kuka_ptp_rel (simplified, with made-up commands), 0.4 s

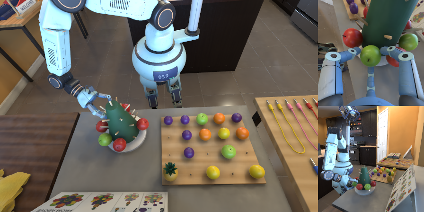R joints 72 56 98 53 74 -51, 251 -338 842, 53 61 -58, 56 -77 -30, 54, tips 0 -36 146, 30 16 146, -30 17 146. Torso joints 278. Base. Camera 721 -167 1426, -60 10 -80, 25 97 -7

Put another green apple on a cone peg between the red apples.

PTP_REL {A1 0.50, A2 -0.20, A3 -0.35, A4 -0.52, A5 0.52, A6 0.31}
GRIP(63.2)
SET_thumb({thumb_x 0.0, thumb_y -0.3, thumb_z 1.0})
SET_index({index_x 1.4, index_y 1.2, index_z 0.0})
SET_middle({middle_x -1.1, middle_y 1.2, middle_z 1.1})
